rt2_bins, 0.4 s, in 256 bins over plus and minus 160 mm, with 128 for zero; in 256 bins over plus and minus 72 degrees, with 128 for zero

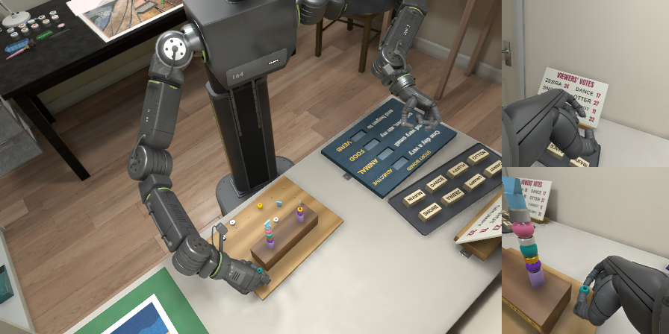R 586 -240 50, -20 48 -85, 92 39 0, 4, tips 15 26 90, 15 49 92, 5 37 58, -9 34 52, -17 33 47. L 522 250 236, 62 -55 -56, -71 -70 -9, 12, tips 14 -22 90, 14 -57 92, 5 -36 62, -8 -34 56, -18 -33 50. Base. Camera 942 -312 906, -61 17 -77, 42 90 -13

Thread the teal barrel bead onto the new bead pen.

0 83 116 178 128 129 110 255 128 129 128 128 127 128 128 128 127 128 128 127 127 128 126 128 128 128 128 128 128 217 128 128 128 128 128 128 128 128 128 128 128 128 128 128 128 128 128 128
